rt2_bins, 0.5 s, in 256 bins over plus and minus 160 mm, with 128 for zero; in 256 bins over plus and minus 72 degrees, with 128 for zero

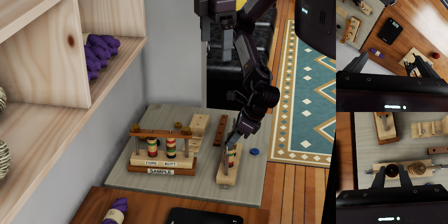R 339 -88 121, 42 -27 -87, -53 -84 0, 30. L 504 175 586, 0 0 -100, 0 100 0, 110. Base. Camera 902 1121 1014, -25 -83 -50, -95 31 -4

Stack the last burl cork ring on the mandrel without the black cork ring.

0 128 128 123 128 128 128 149 128 128 128 128 128 128 0 128 128 128
